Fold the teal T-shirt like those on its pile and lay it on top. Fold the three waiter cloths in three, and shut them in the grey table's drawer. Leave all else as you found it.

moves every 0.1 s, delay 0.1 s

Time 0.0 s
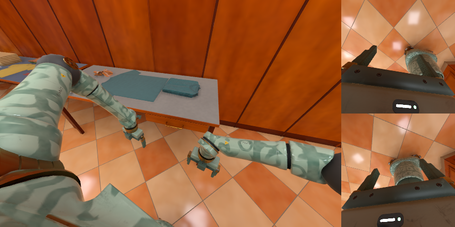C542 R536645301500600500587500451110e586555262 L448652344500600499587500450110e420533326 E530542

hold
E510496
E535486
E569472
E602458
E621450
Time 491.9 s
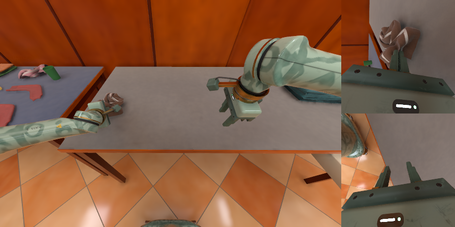C548 R547576308500598521500479598044e615533275 L419604346479556581514583446003e374553261 E500548

L500479496
L500486497
L500494499
hold
hold
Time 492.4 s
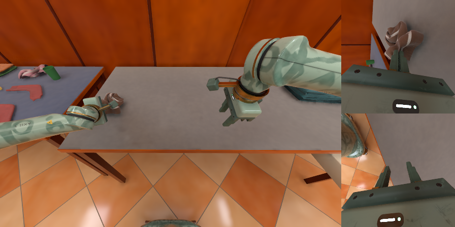C548 R547576308500598521500479598044e615533275 L419598345479556581514583446003e373551260 E500548

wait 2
L501492500e500493502
L501484501
L501478501
L502477501499501500500
L503475502
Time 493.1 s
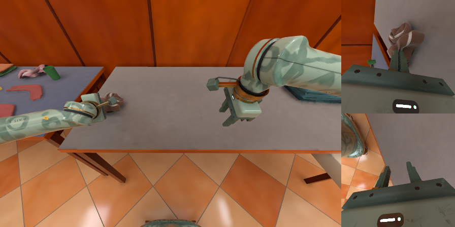C548 R547576308500598521500479598044e615533275 L419591346480556580514583446003e373548260 E500548

L503472503500501500500
L505470503
L505468502501501500500
L507467502
L507466503500501500500
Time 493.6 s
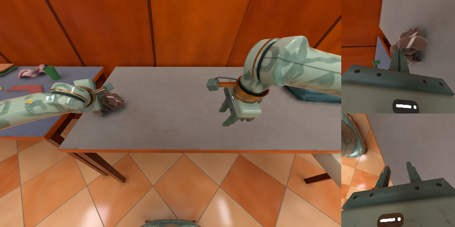C548 R547576308500598521500479598044e615533275 L421577347481556581513583446003e373543262 E500548

L509465503
L510463503500502500500e505483508
L512462502
L513462502
L514462502500501500500
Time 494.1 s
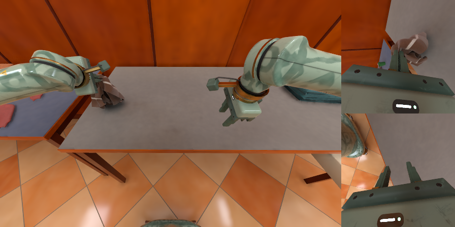C548 R547576308500598521500479598044e615533275 L427559349483556581512583445003e376535266 E500548

L514462502500502500500
L515462501
L516463500501502500500
L517464500
L518465500500502500500
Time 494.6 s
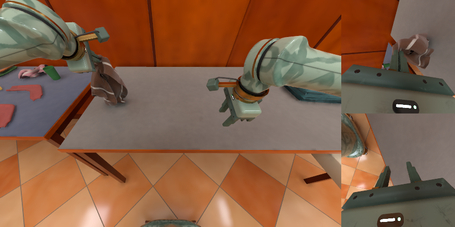C548 R547577308500598521500479598044e615533275 L435539350486556582510583445003e382526272 E500548

L519465499500503500500
L521465499501503500500
L522467499501503501500
L525468499501503501500e519476509
L526469499501503500500
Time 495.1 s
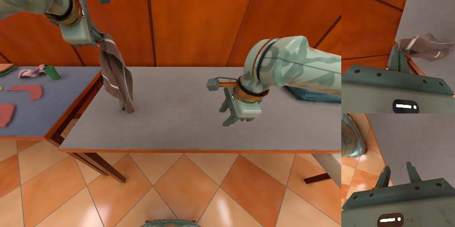C548 R547576308500598521500479598044e615533275 L445522350489555582507583445003e391515277 E500548

L527469499501503500500
L528471499501503500500
L530472498501503500500
L531474498501503500500
L530475498501503500500
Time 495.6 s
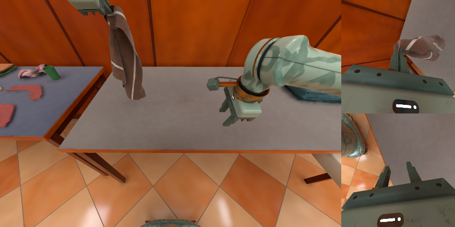C548 R547576308500598521500479598044e615533275 L460507349493555584504584446003e403505281 E500548

L530477498501503500500
L529478498501503500500
L529480498
L528482498501502500500
L526483498501502500500
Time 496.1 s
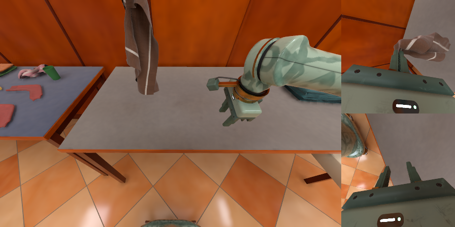C548 R547576308500598521500479598044e615533275 L475496349497554584502584446003e417497283 E500548

L524484498501502500500
L523486498501502500500
L522487498501502500500
L519489498501502500500
L516491498
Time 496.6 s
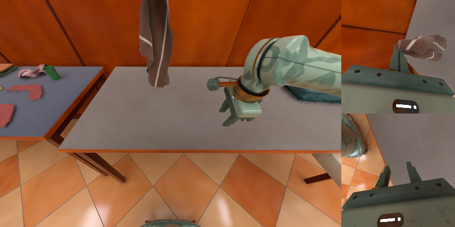C548 R547576308500598521500479598044e615533275 L488489348500553585500585447003e428493283 E500548

L510494498
hold
hold
hold
hold
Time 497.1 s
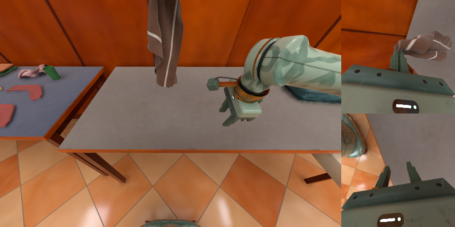C548 R547576308500598521500479598044e615533275 L491487348500553585500585447003e430492283 E500548

hold
hold
hold
hold
hold
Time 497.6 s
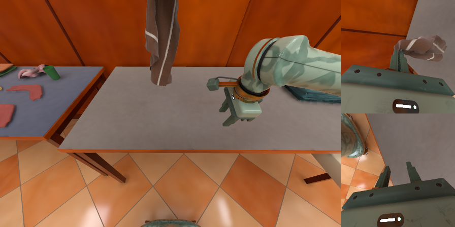C548 R547576308500598521500479598044e615533275 L491487348500553585500585447003e430492283 E500548

hold
hold
hold
hold
hold
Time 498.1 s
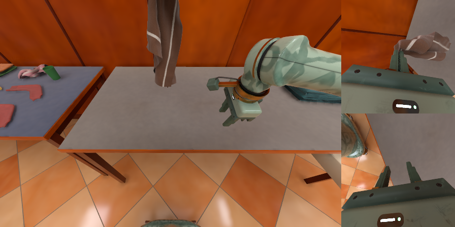C548 R547576308500598521500479598044e615533275 L491487348500553585500585447003e430492283 E500548

hold
hold
hold
hold
hold
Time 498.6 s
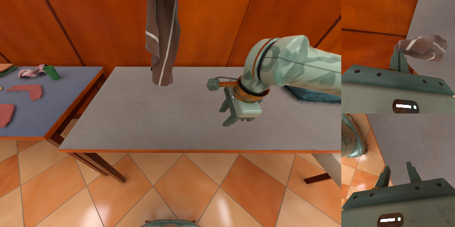C548 R547576308500598521500479598044e615533275 L491487348500553585500585447003e430492283 E500548

hold
hold
hold
hold
hold
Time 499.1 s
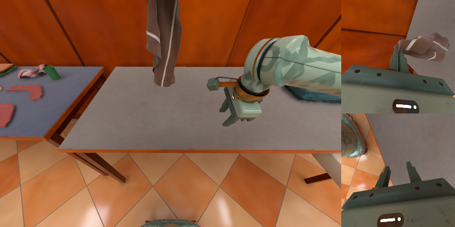C548 R547576308500598521500479598044e615533275 L491487348500553585500585447003e430492283 E500548

hold
hold
hold
hold
hold
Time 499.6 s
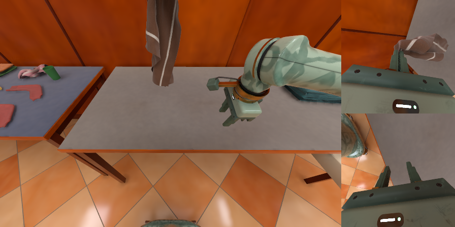C548 R547576308500598521500479598044e615533275 L491487348500553585500585447003e430492283 E500548

hold
hold
hold
hold
hold
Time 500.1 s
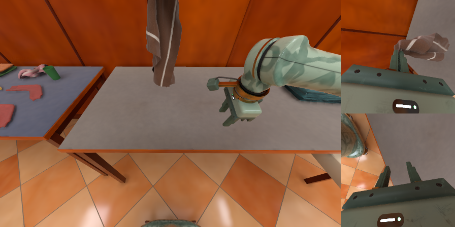C548 R547576308500598521500479598044e615533275 L491487348500553585500585447003e430492283 E500548

hold
hold
hold
hold
hold
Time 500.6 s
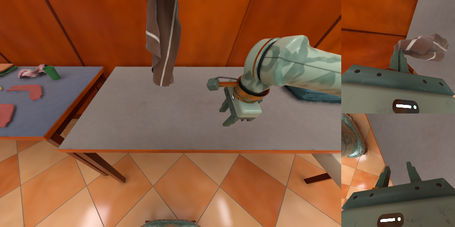C548 R547576308500598521500479598044e615533275 L491487348500553585500585447003e430492283 E500548

hold
hold
hold
hold
hold
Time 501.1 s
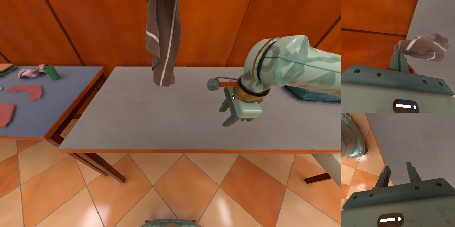C548 R547576308500598521500479598044e615533275 L491487348500553585500585447003e430492283 E500548

hold
hold
hold
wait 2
R498496501500500503500
R496493502501501506500
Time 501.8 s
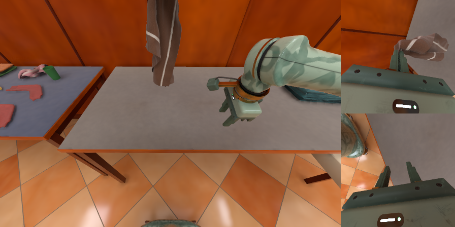C548 R547576308500598521500479598044e615533275 L491487348500553585500585447003e430492283 E500548

R495491502501501509500
R494489503501501511500
R493488504501502512500
R492487504502502513497
R491486504502502514500
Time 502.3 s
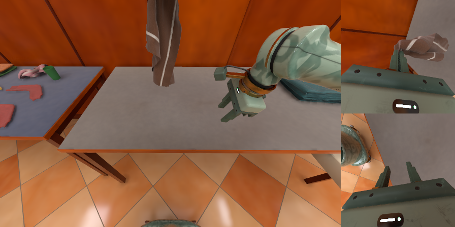C548 R543571310483596523506478597044e619535271 L491487348500553585500585447003e430492283 E500548

R491485505501501515500
R490484505501502516500
R490484505502502517500
R489483506502502518500
R489482506502502518500
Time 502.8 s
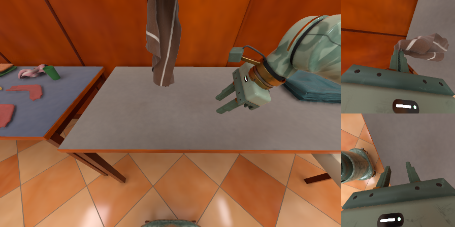C548 R538563313455585527517479596041e623539266 L491487348500553585500585447003e430492283 E500548

R489481506502502519500
R489481506502503519497
R489481506502503519500
R488482506502502519500
R488482506502502519500
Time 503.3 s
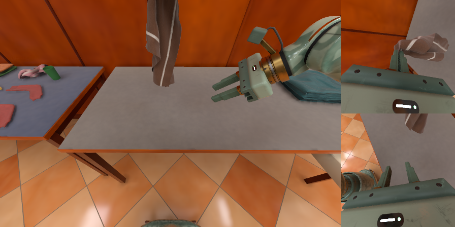C548 R532554317433567531527483595038e626544262 L491487348500553585500585447003e430492283 E500548

R489482506502502519500
R490482506502502518500
R490483506502502517500
R490483505502502517500
R491484505501502516497
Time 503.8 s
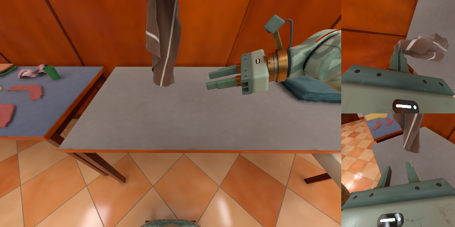C548 R526544320415539536535491593038e626550260 L491487348500553585500585447003e430492283 E500548

R491486504501502515497
R492487504502502514500
R492488503502502512500
R493489503501501511500
R494490503501501510500
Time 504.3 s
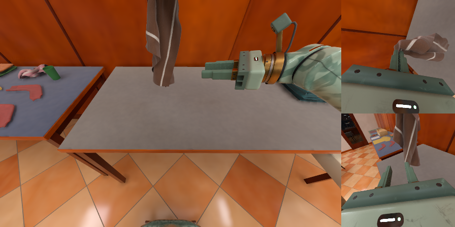C548 R522538323410518539540497592035e625555260 L491487348500553585500585447003e430492283 E500548

R496492503501501508500
R497495501501501505500
hold
hold
hold
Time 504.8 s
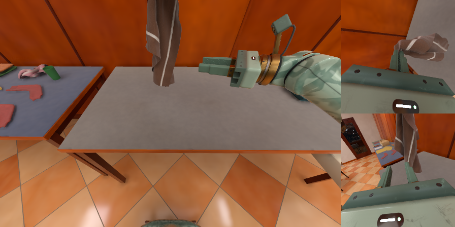C548 R521536324409510541541500591035e624557260 L491487348500553585500585447003e430492283 E500548

R501500499 L500500499500503500500
R501501498 L501501498500505500500
R502502498 L501502496500507500500
R502503498 L501503496500507501500
R502503498 L501503496500508501500
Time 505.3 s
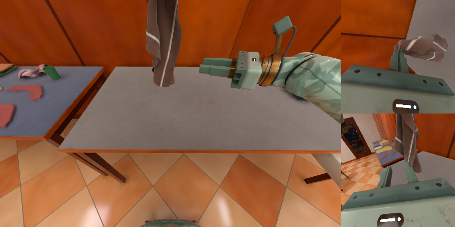C548 R522537323409510541541500591035e625558259 L491488347507553585495585447003e427494284 E500548

R502503498 L502503496500508500500
R503503498 L502503495499509500500
R503503497 L502504495499510500500
R503504497 L502504495500510501500
R503504498 L501504495500510501500
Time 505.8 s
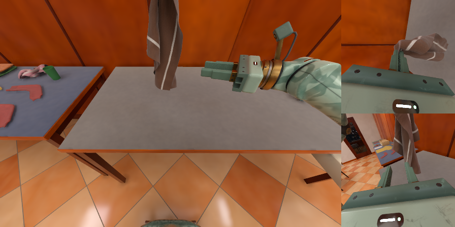C548 R523539322409510541541500591035e626558257 L492490345521553582486585448003e422498286 E500548

R504504498 L502504495500511500500
R504504497 L502505495500512500500
R503504497 L502505494500513500500
R503505497 L502505494500513501500
R504505497 L502505494500513501500
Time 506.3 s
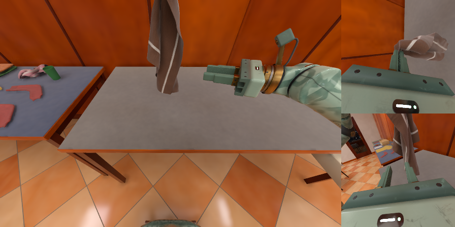C548 R525541321409510541541500591035e627559254 L493493343537554576475584453003e416505287 E500548

R505505497 L503505493499513500500
R505505497 L503506493499514500500
R504505497 L503506493500514501500
R504506497 L503506494500514501500
R504506497 L502506493500515500500
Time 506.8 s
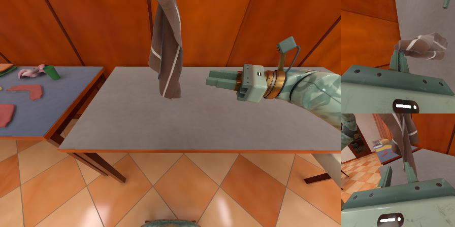C548 R527544320409510541541500591035e628560250 L495496339554554564463584460003e412512289 E500548

R505506496 L502506493500515500500
R505505496 L502506493500515501500
R505505496 L504506493499515501500
R504506497 L504507493499515500500
R504506497 L503507493500515500500
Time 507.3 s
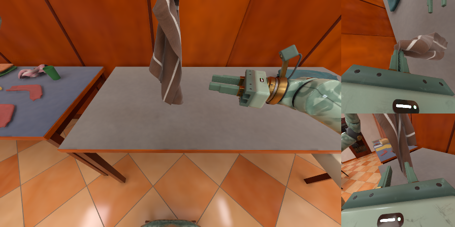C548 R530548318409510541541500591035e630561247 L497500336570555545453584472003e411520291 E500548

R505506497 L503506493500515501500
R505506496 L503506492500515501500
R505506497 L503506492500515501500
R504506497 L502507493500515500500
R504506497 L503506493499515500500
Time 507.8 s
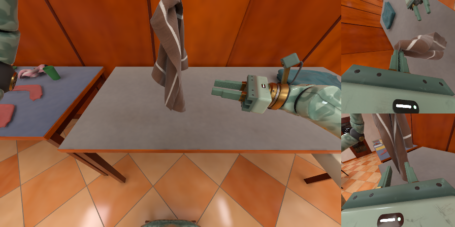C548 R532551317409510541541500591035e631562243 L498503333579556527447583484003e413525293 E500548

R505505496 L503506493499515501500
R505505497 L503506493500514501500
R504505497 L503506493500514500500
R504505497 L503506494500514500500
R504505497e502497494 L503505494500513501500
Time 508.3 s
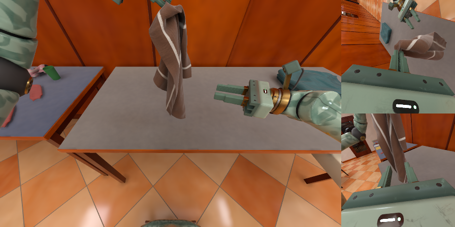C548 R535554316409510541541500591035e632562239 L499506329583556505444583498003e417528294 E500548

R504505497 L502505494500512501500
R504505497 L502505493500512501500
R504505497 L502506494500512501500
R504504498 L503505495500512500500
R503504497 L502504494500511500500
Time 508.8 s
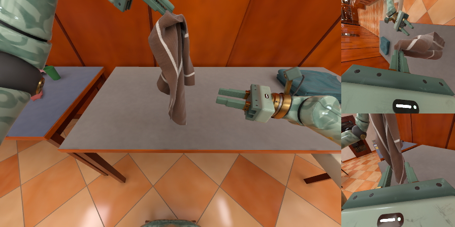C548 R537557315409510541541500591035e632562237 L501509327581557487444582510003e421528296 E500548

R503504497 L502504495500510500500
R503503497 L502503495500510501500
R503503498 L502503495500509501500
R503503498 L501503495500508500500
R502503498 L501503495500508500500
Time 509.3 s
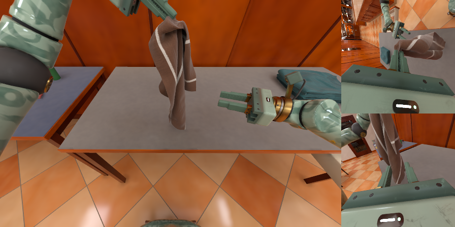C548 R539559314409510541541500591035e633563234 L501511325578557474446582519003e425528297 E500548

R502503498 L501503496500508500500
R502502499 L502502496500507501500e512501502
R502501499 L501502497500506501500e514505502
R501501499
L500500499
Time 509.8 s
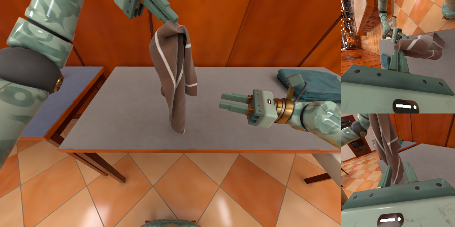C548 R540560313409510541541500591035e633563233 L502512323574558465448582525003e431528297 E500548

hold
hold
hold
hold
hold
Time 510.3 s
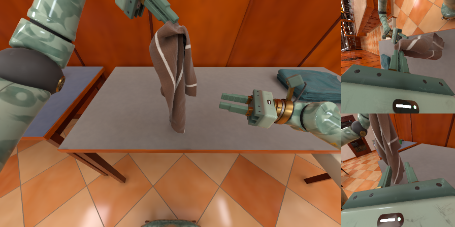C548 R540560313409510541541500591035e633563233 L502513323574558465448582525003e431528297 E500548

hold
R496497499
R492496499500500501497
R489494500501500501500
R487494501501499502500
R485494501501499502500
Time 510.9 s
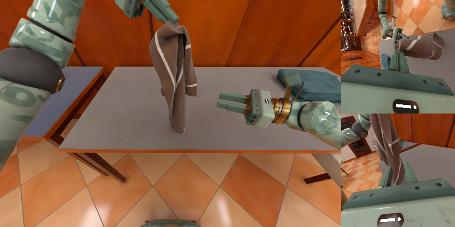C548 R536558313409508540541500591032e632564236 L502513323574558465448582525003e431528297 E500548

R483494501501500502500
R482494501501500503500
R481496502501500503497
R481498503501500502500
R481499504
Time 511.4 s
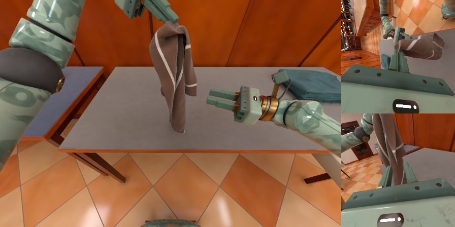C548 R527556314408504540540500592029e628568244 L502513323574558465448582525003e431528297 E500548

R483499505
R484499506
R485500506e493498516
R486500506e494498515
R489500506500500500500e494499512
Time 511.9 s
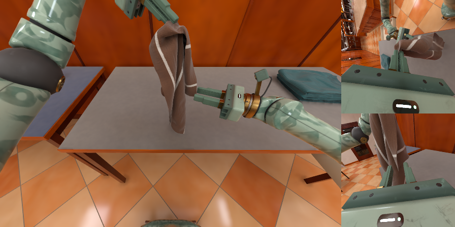C548 R518556318408503540540500592029e625567253 L502513323574558465448582525003e431528297 E500548

R491501504e495500510
R495500502
hold
hold
hold
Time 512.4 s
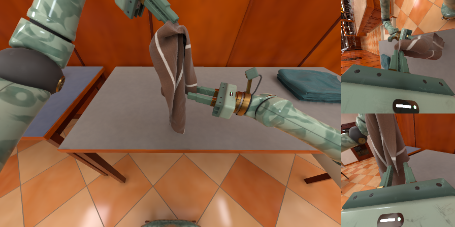C548 R515556319408503540540500592029e623567255 L502512323574558465448582525003e431528297 E500548

R500499499500500500488
hold
hold
hold
R500500499500500500491
hold
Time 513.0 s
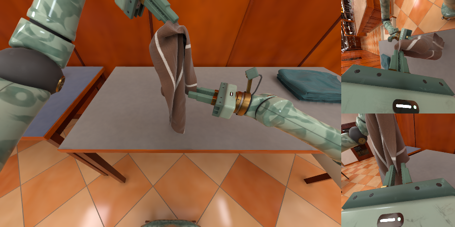C548 R515556319408503540540500592007e623567255 L502512323574558465448582525003e431528297 E500548

hold
hold
R500499500500500500495
hold
hold
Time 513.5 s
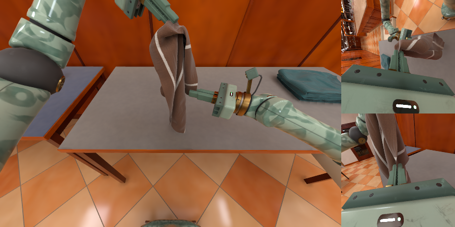C548 R515556319408503540540500592002e623567255 L502512323574558465448582525003e431528297 E500548

hold
hold
hold
hold
hold
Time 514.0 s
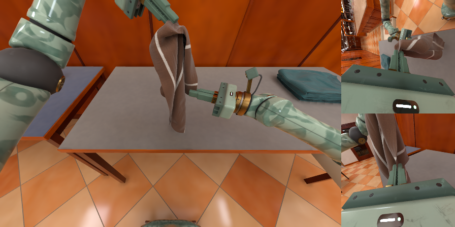C548 R515556319408503540540500592002e623567255 L502512323574558465448582525003e431528297 E500548

hold
R503495501501501498500 L499498500498498498500
R506490504501502496500 L498496500497497497500
R508486505502502494500 L496494501495495497500
R508485506502502493500 L496494501495495497500
R509483506502503493500 L496494501494494497500
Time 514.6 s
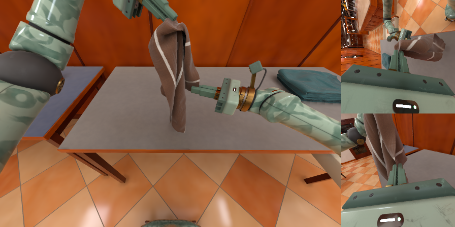C548 R518552321410509542542495591002e625561256 L501511324578553466450585516003e428530297 E500548

R509482508502503493500 L495494502494494496500
R510481508502503492500 L495494502493493496500
R510480509503503491500 L495494503493492495500
R510479509503504491500 L495494503492492495500
R509479509503504490500 L494495503491492495500
